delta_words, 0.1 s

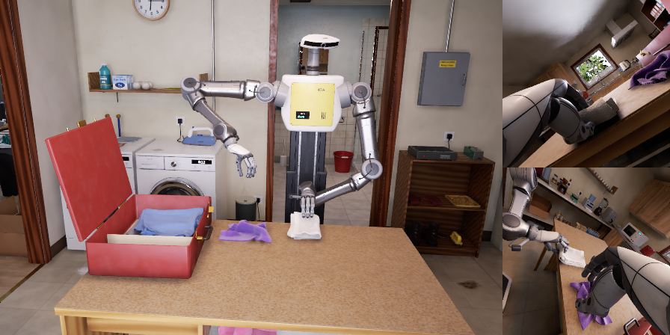R -16 516 1764, 11 99 -9, 76 -14 -64, 44, tips 14 21 134, 25 81 135, 6 81 135, -12 81 132. L 255 695 1682, -7 67 -74, 6 74 67, 18, tips 16 -36 132, 25 -69 134, 7 -72 134, -12 -71 131. Base. Camera 729, 0 27 96, 100 -1 0

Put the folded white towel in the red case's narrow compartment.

R right 0 open 1t500500500m500500500r500500500 L left 1 up 2 near 5 close 2t499500501i500500500m500502500r500503500 B500500500
